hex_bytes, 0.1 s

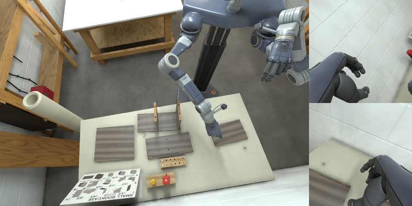R 316 1022 239, 37 93 8, 23 -1 -97, 47, tips 15 4 124, 15 89 126, 6 43 74, -10 40 66, -22 39 59. L 417 607 368, -9 86 -50, 42 49 77, 30, tips 15 -25 124, 24 -69 125, 6 -69 125, -10 -40 66, -22 -39 59. Base. Camera 2031, -7 91 40, 100 8 0

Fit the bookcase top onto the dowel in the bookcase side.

7BF83B8AD8008008008298008008008008008008008008008008008008008008007EE8408B980881E82FAFB800800800800800800800800800800800800800800800800800800
